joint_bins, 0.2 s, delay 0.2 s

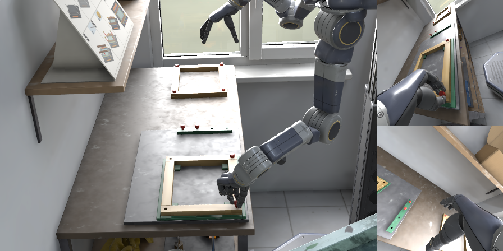R joints 64 54 -68 126 42 -98 37, 432 -231 338, 0 0 -100, 100 0 0, 96, tips 15 -12 123, 21 106 124, 4 106 125, -13 107 122, -28 104 102. L joints 26 8 25 83 32 -100 -104, 345 343 56, 0 0 -100, -56 83 0, 7, tips 14 -36 125, 24 -58 126, 6 -58 125, -10 -43 56, -22 -42 51. Torso joints 725. Base. Camera 285 1625 1049, 13 -86 -50, -99 -12 -5

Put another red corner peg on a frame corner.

128 128 128 128 128 128 128 255 128 128 128 128 128 128 128 128 128 128 128 128 128 128 128 127 129 127 138 129 120 136 47 128 132 128 128 124 128 128 124 128 128 128 129 128 128 128 128 128 128 128
